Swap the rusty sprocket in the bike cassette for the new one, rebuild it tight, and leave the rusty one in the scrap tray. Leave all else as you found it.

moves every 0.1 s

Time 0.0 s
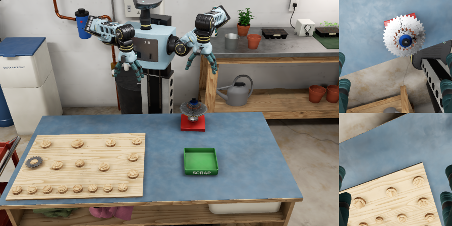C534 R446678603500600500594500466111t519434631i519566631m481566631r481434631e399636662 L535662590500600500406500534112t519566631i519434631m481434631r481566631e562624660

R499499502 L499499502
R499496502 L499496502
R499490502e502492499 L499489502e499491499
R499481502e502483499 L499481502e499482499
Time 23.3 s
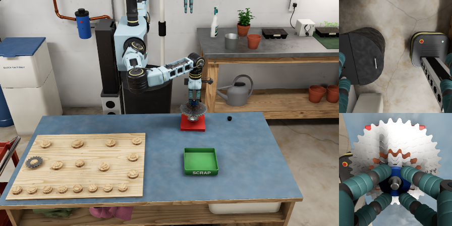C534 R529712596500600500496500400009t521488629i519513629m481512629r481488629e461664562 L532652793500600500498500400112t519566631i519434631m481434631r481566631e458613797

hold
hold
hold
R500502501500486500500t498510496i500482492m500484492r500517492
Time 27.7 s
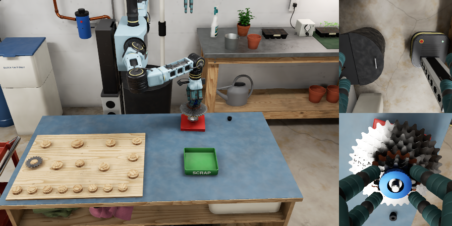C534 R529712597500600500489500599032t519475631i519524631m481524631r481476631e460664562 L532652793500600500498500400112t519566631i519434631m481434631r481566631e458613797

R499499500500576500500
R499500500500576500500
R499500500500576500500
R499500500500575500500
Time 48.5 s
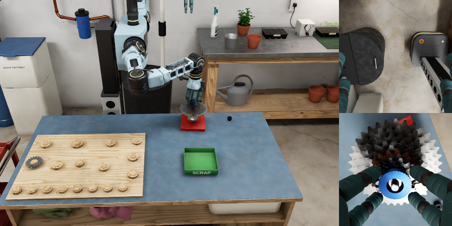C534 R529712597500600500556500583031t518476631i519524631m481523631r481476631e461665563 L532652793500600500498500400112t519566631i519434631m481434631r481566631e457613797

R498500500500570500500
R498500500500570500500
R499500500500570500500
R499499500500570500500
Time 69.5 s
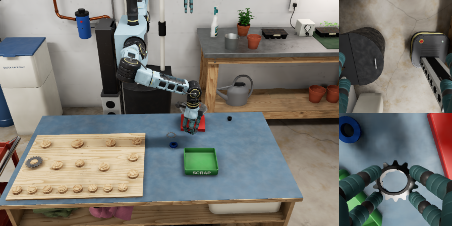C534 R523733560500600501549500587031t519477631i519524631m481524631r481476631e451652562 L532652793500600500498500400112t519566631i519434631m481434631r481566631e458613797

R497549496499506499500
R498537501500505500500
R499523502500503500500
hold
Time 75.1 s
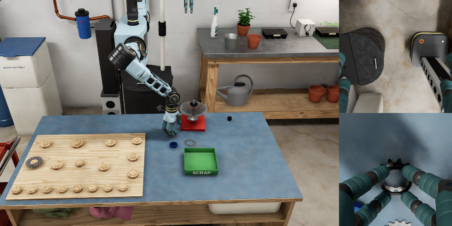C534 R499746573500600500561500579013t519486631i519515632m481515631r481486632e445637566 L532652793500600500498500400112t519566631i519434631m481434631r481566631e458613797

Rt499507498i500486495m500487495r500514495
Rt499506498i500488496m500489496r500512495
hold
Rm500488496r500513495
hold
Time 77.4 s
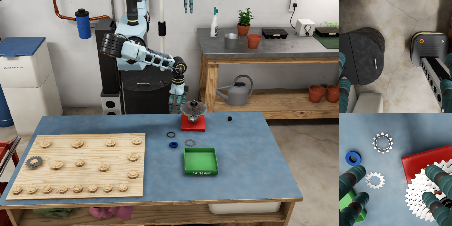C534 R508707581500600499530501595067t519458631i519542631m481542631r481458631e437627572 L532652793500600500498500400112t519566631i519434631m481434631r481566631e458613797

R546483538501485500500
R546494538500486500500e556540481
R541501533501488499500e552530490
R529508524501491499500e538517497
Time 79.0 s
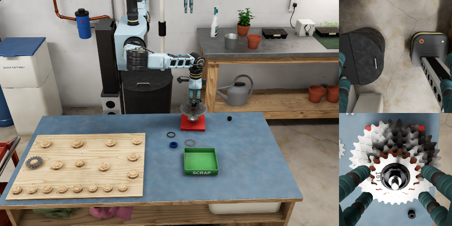C534 R529712597500600500507500600056t519464631i519537631m481537631r481463631e461641566 L532652793500600500498500400112t519566631i519434631m481434631r481566631e457613797

R499511500t500505500i500495500m500495500r500505500
R499506500t500505500i500495500m500495500r500505500
Rt500505500i500495500m500495500r500505500
Rt500505500i500495500m500495500r500505500
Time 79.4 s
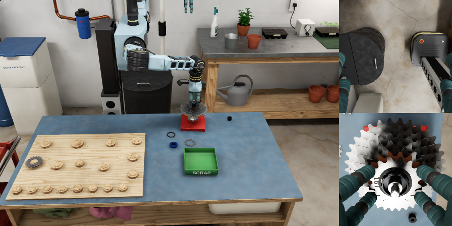C534 R529715597500600500507500600045t519470631i519532631m481531631r481468631e462641565 L532652793500600500498500400112t519566631i519434631m481434631r481566631e457613797

Rt500505500i500495500m500495500r500505500
Rt499500500i500495500m500495500r500505500
Ri500494500m500495500r500505500
Ri500494500m500495500r500506500
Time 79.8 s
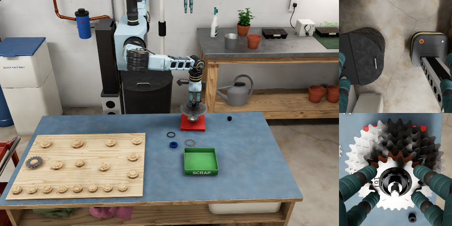C534 R529715597500600500507500600041t518471631i519528632m481527631r481471632e462641565 L532652793500600500498500400112t519566631i519434631m481434631r481566631e458613797

Rt500503499i500496499m500497499r500504499
Rt500507499i500491498m500492498r500510498
Rt500510498i500486496m500487496r500515496
R499496500t500511498i500485496m500485496r500516496
R499487500
R499473498
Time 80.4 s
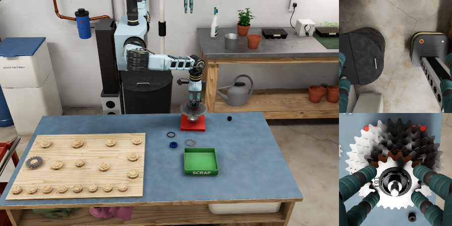C534 R529714597500600500507500600040t519471631i519528632m481527631r481472632e461641565 L532652793500600500498500400112t519566631i519434631m481434631r481566631e458613797

R500458497
R504457487500502500500
R511468471500505500500
R518489456500508500500
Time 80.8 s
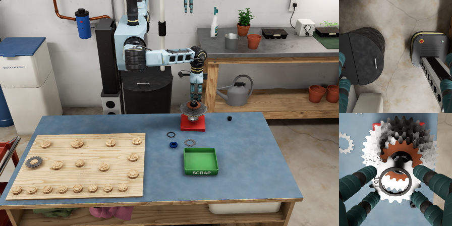C534 R531701593500600500509500600040t519471631i519528632m481527631r481472632e459639566 L532652793500600500498500400112t519566631i519434631m481434631r481566631e457613797

R522509447500509500500
R523526446500510500500
R521539450499511500500
R519548454499511499500
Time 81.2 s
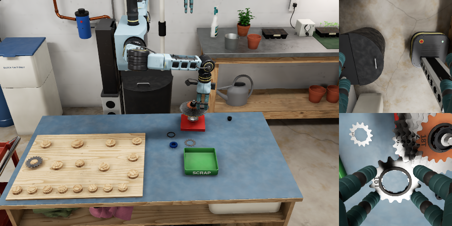C534 R538707575500600501521499598040t519471631i519528632m481527631r481472632e463640566 L532652793500600500498500400112t519566631i519434631m481434631r481566631e458613797

R518552457499511499500
R517554459499511499500
R516557462498511499500
R513559469498510499500
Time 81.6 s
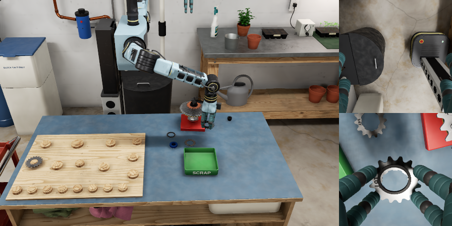C534 R544725561499600501533499594040t519471631i519528632m481527631r481472632e473643568 L532652793500600500498500400112t519566631i519434631m481434631r481566631e457613797

R509561478499510499500
R505555487499509499500
R501543493499507499500
R499528498
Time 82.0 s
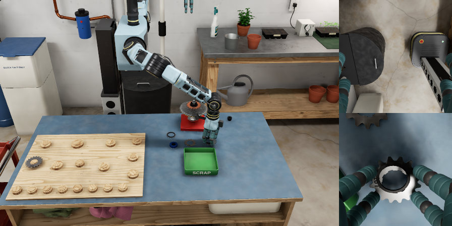C534 R547744555499600501543500590040t519471631i519528632m481527631r481472632e483650571 L533652793500600500498500400112t519566631i519434631m481434631r481566631e457613797

hold
hold
hold
hold
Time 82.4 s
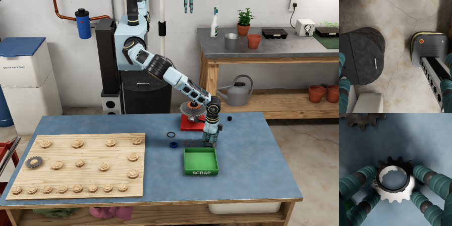C534 R547748555500600500544500590040t519471631i519528632m481527631r481472631e484652571 L532652793500600500498500400112t519566631i519434631m481434631r481566631e457613797

Rt500510498m500486496r500515496
Rt500507498i500490497m500490497r500510497
Rt500500499i500499499m500499499r500501499
Rt500495500i500505500m500505500r500495500
Ri500506500m500507500r500494500
Ri500507500r500494500
Ri500503500m500503500r500497500
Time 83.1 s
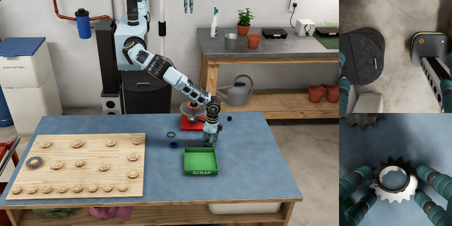C534 R547748555500600500544500590050t519467631i519533631m481533631r481467631e484652571 L532652793500600500498500400112t519566631i519434631m481434631r481566631e457613797

hold
R499498500
R497493500
R495486500
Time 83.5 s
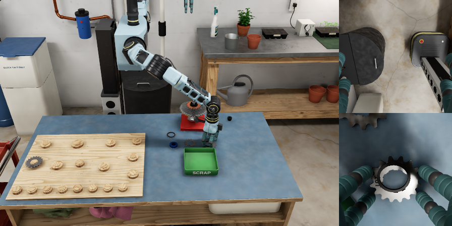C534 R547747555500600500544500590051t519467631i519534631m481534631r481466631e484651571 L532652793500600500498500400112t519566631i519434631m481434631r481566631e457613797

R494482501
R495482501
R496488501
hold
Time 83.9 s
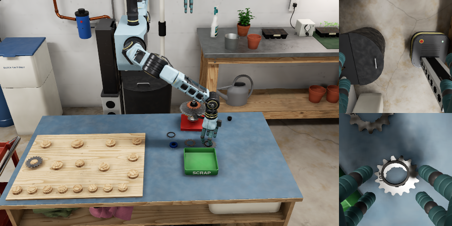C534 R545742555500600500544500590051t519467631i519534631m481534631r481466631e480649569 L532652793500600500498500400112t519566631i519434631m481434631r481566631e457613797

hold
hold
hold
hold
R499506500500501500500t500505500i500495500m500495500r500505500
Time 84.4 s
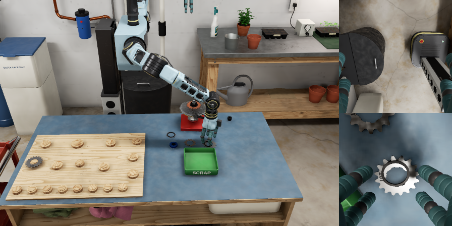C534 R545741555500600500544500590051t519467631i519534631m481534631r481466631e480649569 L532652793500600500498500400112t519566631i519434631m481434631r481566631e457613797

R499513501
R499516501t500505500i500495500m500495500r500505500
R499513501t500505500i500495500m500495500r500505500
R499507500t500505500i500495500m500495500r500505500
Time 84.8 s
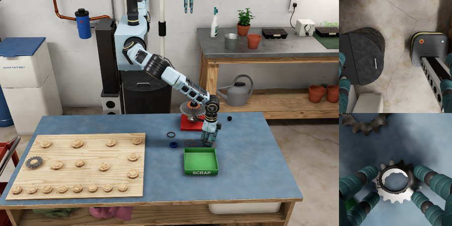C534 R546746555500600500545500589038t519474631i519528631m481528631r481472631e482651570 L532652793500600500498500400112t519566631i519434631m481434631r481566631e457613797

R498503500t500505500i500495500m500495500r500505500
Rt500505500i500495500m500495500r500505500
Rt500505500i500494500m500495500r500505500
Rt500505500i500494500m500495500r500505500
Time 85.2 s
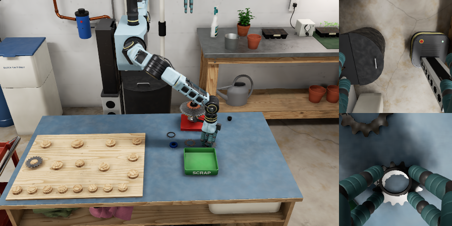C534 R545747555500600500545500589025t519480631i519522631m481522631r481478631e482651570 L532652793500600500498500400112t519566631i519434631m481434631r481566631e457613797

Rt500505500i500495500m500495500r500505500
Rt500505500i500494500m500495500r500505500
Rt500505500i500495500m500495500r500505500
Rt500505500i500494500m500495500r500505500
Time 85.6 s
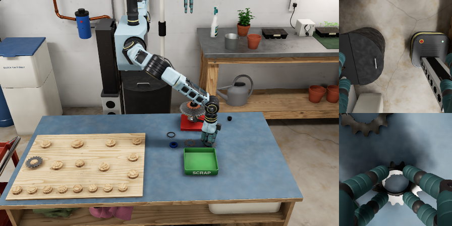C534 R545747555500600500545500589013t519486631i519515631m481516631r481484631e482651570 L532652793500600500498500400112t519566631i519434631m481434631r481566631e457613797

Rt500505500i500494500m500495500r500505500
Rt500501500i500494500m500499500r500505500
Rt500502499i500497499m500497499r500503499
Rt500505498i500492497m500492497r500508497
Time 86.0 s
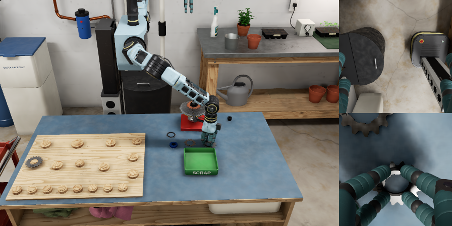C534 R545747555500600500545500589010t519487631i519513632m481515632r481485632e482651570 L532652793500600500498500400112t519566631i519434631m481434631r481566631e457613797

Rt500509496i500487494m500487495r500513494
Ri500486493m500486494r500514494
hold
R499497500
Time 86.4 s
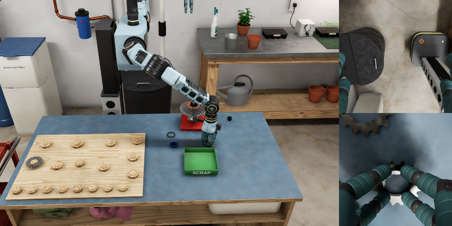C534 R545747555500600500545500589009t520488631i519513631m481515631r481485632e482651570 L532652793500600500498500400112t519566631i519434631m481434631r481566631e457613797

R499490500e499493501
R495484501
R485482502500502500500
R473485504500504500500
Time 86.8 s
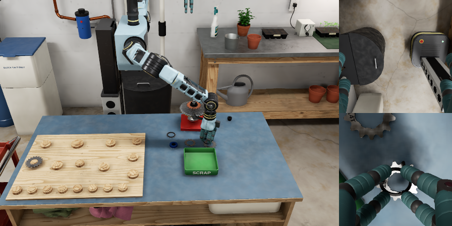C534 R543742555500600500546500589009t520488631i519513631m481515631r481485632e479648569 L533652793500600500498500400112t519566631i519434631m481434631r481566631e457613797

R462490505500505500500
R456496506500506500500e450508483
R456503508500506500500e456505488
R459510510500505500500e471495495
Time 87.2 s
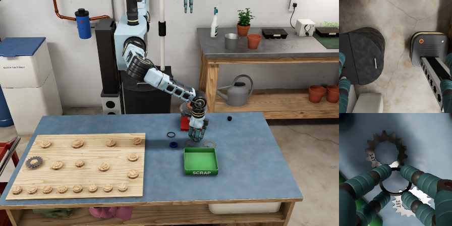C534 R529741557501600500552500585009t520488631i519513631m481515631r481485632e463649564 L532652793500600500498500400112t519566631i519434631m481434631r481566631e457613797

R468514508500504501500
R480516504
R491513502
R496508500
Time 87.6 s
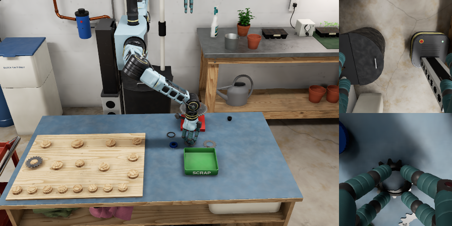C534 R523746559500600500554500584009t520488631i519513631m481515631r481485632e459648563 L532652793500600500498500400112t519566631i519434631m481434631r481566631e458613797

hold
hold
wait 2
R499498500i500487495m500487495r500513495
R499498500t499497500i500499498m500498498r500502498
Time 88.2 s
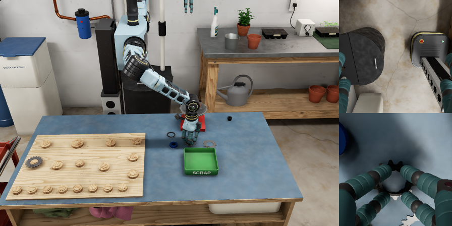C534 R523747558500600500555500584009t520488631i519513631m481515631r481485632e459649563 L532652793500600500498500400112t519566631i519434631m481434631r481566631e458613797

R499497500t499478502i500519501m500518501r500482501
Rt499467501i500532500m500530500r500470500
Rt500472500i500530500m500529500r500471500
R499497501
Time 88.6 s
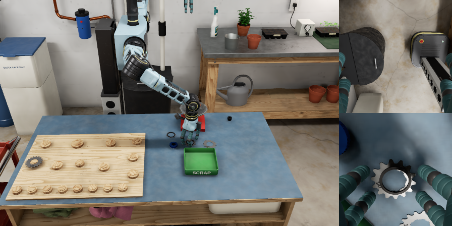C534 R523746558500600500555500584062t519459632i519538632m481538632r481462632e459648563 L532652793500600500498500400112t519566631i519434631m481434631r481566631e458613797

R499492501500499500500
R499483501500498500500t500498499
R499467501500495500500
R499451502500494500500
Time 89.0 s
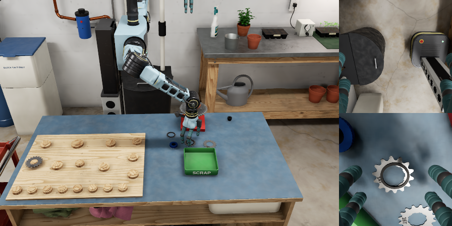C534 R523741559500600500552500585075t519454631i519546631m481546631r481454631e459644564 L532652793500600500498500400112t519566631i519434631m481434631r481566631e458613797

R499440506500492500500e489462511
R500436511501492500500e488463513
R501437519501492500500
R503440527500492500500
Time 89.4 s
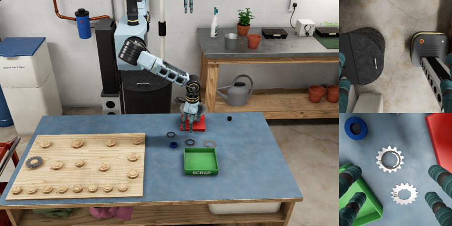C534 R523720562501600500545500590076t519454631i519546631m481546631r481454631e454631568 L532652793500600500498500400112t519566631i519434631m481434631r481566631e458613797

R504448537500491501500
R505457546500491501500e499482510
R507470555501491501500e507486509
R508482560501491500500e514489508
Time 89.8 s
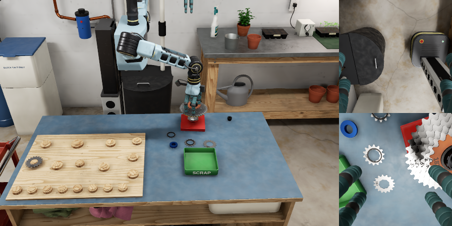C534 R525705576500600499535501594076t519454631i519546631m481546631r481454631e453624572 L532652793500600500498500400112t519566631i519434631m481434631r481566631e458613797

R508493560501492500500e519492507
R507501555501493500500e522494506
R504508539501494500500
R502513523
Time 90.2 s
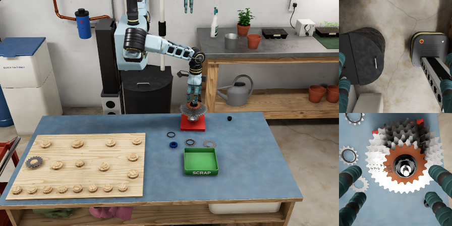C534 R529704594500600499527501596076t519454631i519546631m481546631r481454631e460621575 L532652793500600500498500400112t519566631i519434631m481434631r481566631e457612797

R500511510
hold
R499502501
hold
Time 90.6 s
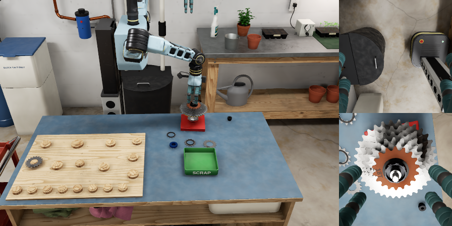C534 R529707597500600500525500597076t519454631i519546631m481546631r481454631e462622574 L532652793500600500498500400112t519566631i519434631m481434631r481566631e457612797

hold
hold
R499507500500499500500t500505500i500495500m500495500r500504500
R499514500
R499521500t500505500i500495500m500495500
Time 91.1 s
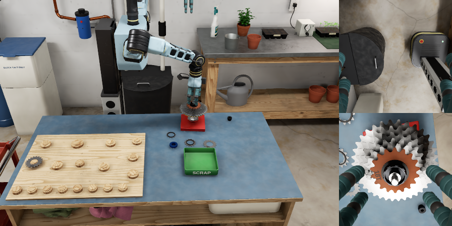C534 R529710597500600500525500597068t519458631i519542631m481542631r481457631e463623574 L532652793500600500498500400112t519566631i519434631m481434631r481566631e457612797

R499522499t500505500i500495500m500495500r500504500
R499519499t500505500i500495500m500495500r500504500
R499513500t500505500i500495500m500495500r500504500
R498507500t500505500i500495500m500495500r500504500
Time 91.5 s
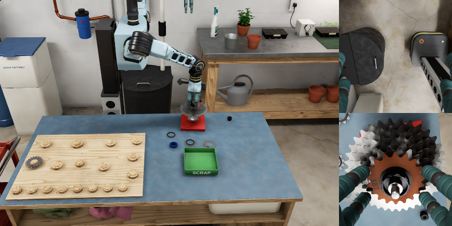C534 R529716597500600500525500597057t519464631i519537631m481537631r481461631e465625573 L532652793500600500498500400112t519566631i519434631m481434631r481566631e457612797

Rt500505500i500495500m500495500r500504500
Rt500505500i500495500m500495500r500505500
R499500500t500505500i500495500m500495500r500505500
Rt500505500i500495500m500495500r500505500
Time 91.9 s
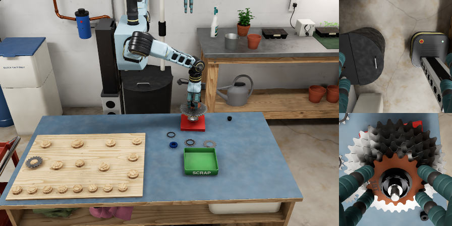C534 R529716597500600500525500597048t519468631i519532631m481533631r481465632e465625573 L532652793500600500498500400112t519566631i519434631m481434631r481566631e457612797

Rt499500500i500495500m500495500r500505500
Ri500499500m500499500r500505500
Rr500505500
Rt500502499i500497499m500497499r500503499
Rt500506499i500492498m500491498r500508498
R499496500t500509498i500486497m500486497r500513497e499497502
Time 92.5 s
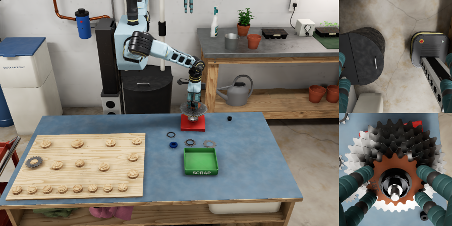C534 R529716597500600500525500597048t518468631i519532631m481532631r481468631e465625573 L532652793500600500498500400112t519566631i519434631m481434631r481566631e458612797

R499487500t500510498i500485497m500485497r500515497e496494503
R499473499e490492503
R499458498e484490503
R499455489500502500500e481492502
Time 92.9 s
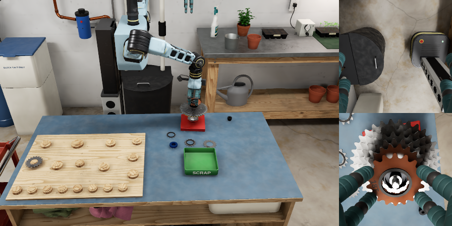C534 R529709596500600500525500597047t518468631i519532631m481532631r481468631e462623574 L532652793500600500498500400112t519566631i519434631m481434631r481566631e457613797

R499464474500504500500e481497499
R499480457500507500500e484504495
R499496444500510500500e488509492
R499510437500511500500e494512491
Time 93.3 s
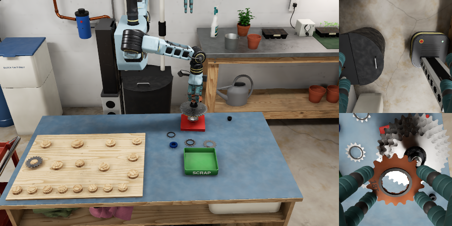C534 R529700585501600500531499595047t518468631i519532631m481532631r481468631e456623573 L532652793500600500498500400112t519566631i519434631m481434631r481566631e458613797

R499520436500512500500e499515491
R499526436499512501500e504517491
R499530438499512501500e507521490
R498532439498512500500e509524489
